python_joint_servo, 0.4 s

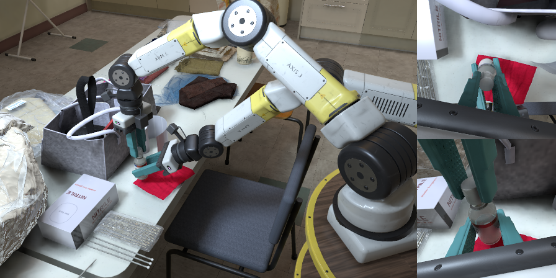R joints -54 85 -1 58 153 17 16, 557 599 56, 37 79 -49, 91 -42 0, 36. L joints 18 54 -46 72 34 60 154, 555 594 129, 0 0 -100, 61 -80 0, 23. Camera -373 639 829, 78 -22 -59, -28 -96 -1
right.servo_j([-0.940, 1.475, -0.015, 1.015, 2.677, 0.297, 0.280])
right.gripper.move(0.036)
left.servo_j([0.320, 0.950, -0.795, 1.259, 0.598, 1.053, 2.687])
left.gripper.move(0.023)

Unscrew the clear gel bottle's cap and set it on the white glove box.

right.servo_j([-0.937, 1.475, -0.011, 1.014, 2.674, 0.296, 0.282])
right.gripper.move(0.000)
left.servo_j([0.320, 0.945, -0.795, 1.257, 0.594, 1.061, 2.937])
left.gripper.move(0.000)
